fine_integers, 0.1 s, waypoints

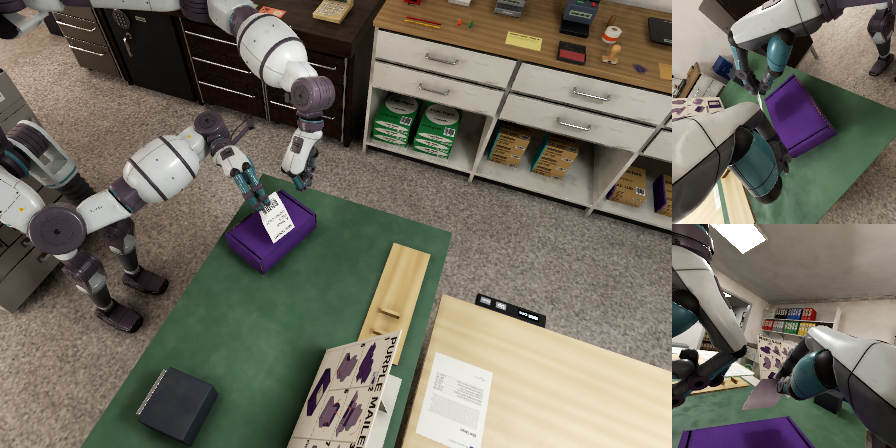R 773 60 1020, 68 -33 -65, 36 -63 69, 0, tips 22 54 154, 31 68 155, 5 69 155. L 849 194 985, 26 17 -95, 23 94 24, 0, tips 29 -54 100, 26 -59 153, 8 -54 93. Base. Camera 1176 -538 1879, -19 56 -81, 94 35 3
77280,6024,101964,22677,8271,7690,0,2229,5390,15353,3063,6828,15494,545,6887,15489,84875,19435,98526,3872,28576,3035,0,2935,-5371,10009,2596,-5948,15348,822,-5418,9296,0,0,0

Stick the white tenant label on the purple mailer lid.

77184,6071,101766,22627,8384,7638,0,2362,5856,15216,3003,6146,15260,531,6936,15514,84818,18665,98105,509,29119,3508,0,2946,-5466,9995,2489,-6164,15370,816,-5456,9319,-24,-31,0
